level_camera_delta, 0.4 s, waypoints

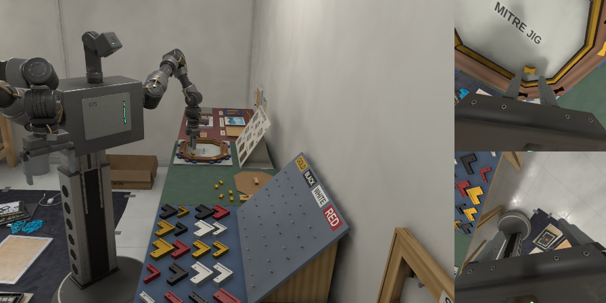R -485 471 953, 0 100 0, -67 0 -75, 110. L -167 774 2010, 0 100 0, 42 0 -91, 33. Base. Camera 1643, 2 37 93, 100 -5 0

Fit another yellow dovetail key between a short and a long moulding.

R500501498 L500420499500500500500 B500500500
